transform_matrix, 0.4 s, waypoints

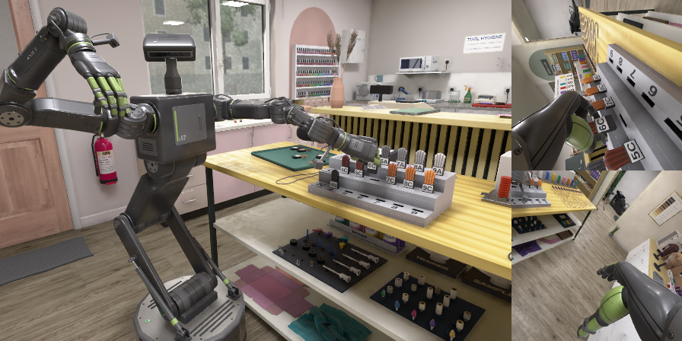R 290 -425 351, 0 0 -100, 100 0 0, 96, tips 15 -12 123, 21 106 124, 4 106 125, -13 107 122, -28 104 102. L 728 215 135, 13 83 -55, -99 16 0, 16, tips 15 -25 124, 15 -66 125, 7 -45 63, -10 -43 56, -22 -42 51. Base. Camera 1020 -844 421, -57 77 -28, 81 59 -2
right matrix: 0.000 1.000 -0.002 0.290 1.000 0.000 0.003 -0.425 0.003 -0.002 -1.000 0.351; gripper: 0.096; thumb: 0.015 -0.012 0.123; index: 0.021 0.106 0.124; middle: 0.004 0.106 0.125; ring: -0.013 0.107 0.122; little: -0.028 0.104 0.102
left matrix: -0.088 -0.987 0.133 0.728 -0.540 0.159 0.826 0.215 -0.837 0.001 -0.547 0.135; gripper: 0.016; thumb: 0.015 -0.025 0.124; index: 0.015 -0.066 0.125; middle: 0.007 -0.045 0.063; ring: -0.010 -0.043 0.056; little: -0.022 -0.042 0.051
base: 0.000 0.000 0.000

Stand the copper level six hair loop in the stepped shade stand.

right matrix: 0.000 1.000 -0.001 0.290 1.000 0.000 0.001 -0.424 0.001 -0.001 -1.000 0.351
left matrix: -0.088 -0.983 0.163 0.735 -0.528 0.185 0.829 0.230 -0.844 -0.013 -0.535 0.117; gripper: 0.001; thumb: 0.016 -0.030 0.123; index: 0.016 -0.061 0.124; middle: 0.007 -0.045 0.064
